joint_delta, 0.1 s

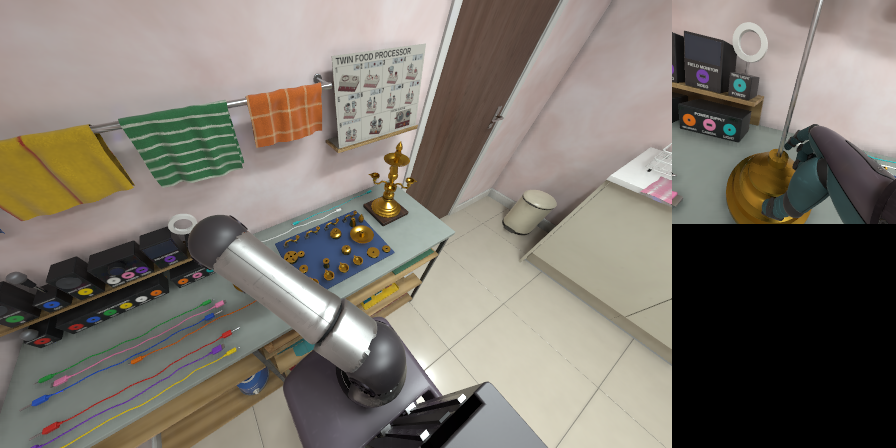R joints -31 65 -18 113 1 -61 46, 576 162 876, 41 41 -81, 91 -16 39, 53, tips 15 1 125, 15 93 125, 6 43 74, -10 40 65, -21 39 59. Torso joints 770. Base. Camera 11 114 1655, 58 -35 -74, -52 -86 0

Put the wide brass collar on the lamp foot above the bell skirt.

R526488486524462482513499t500500500i500500500m500500501r500500500l500500500
